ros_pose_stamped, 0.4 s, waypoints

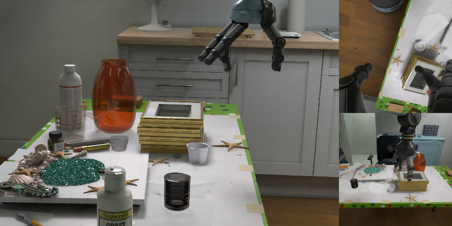R 733 -219 254, 0 0 -100, 49 87 1, 112, tips 0 -72 176, 30 125 157, 0 63 178, -30 125 157. Camera -233 929 471, 72 -65 -23, -66 -75 2
pose: {position: {x: 0.7327, y: -0.2188, z: 0.2535}, orientation: {x: 0.256, y: 0.967, z: 0.003, w: 0.001}}
gripper: {position: 0.1123}
thumb: {thumb_x: 0.0000, thumb_y: -0.0723, thumb_z: 0.1760}
index: {index_x: 0.0303, index_y: 0.1249, index_z: 0.1568}
middle: {middle_x: 0.0000, middle_y: 0.0633, middle_z: 0.1778}
ring: {ring_x: -0.0303, ring_y: 0.1249, ring_z: 0.1568}

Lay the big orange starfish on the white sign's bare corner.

pose: {position: {x: 0.7470, y: -0.2314, z: 0.2251}, orientation: {x: 0.401, y: 0.916, z: 0.002, w: -0.001}}
gripper: {position: 0.0825}
thumb: {thumb_x: 0.0000, thumb_y: -0.0589, thumb_z: 0.1759}
index: {index_x: 0.0303, index_y: 0.1252, index_z: 0.1570}
middle: {middle_x: 0.0000, middle_y: 0.0443, middle_z: 0.1757}
ring: {ring_x: -0.0303, ring_y: 0.1252, ring_z: 0.1570}
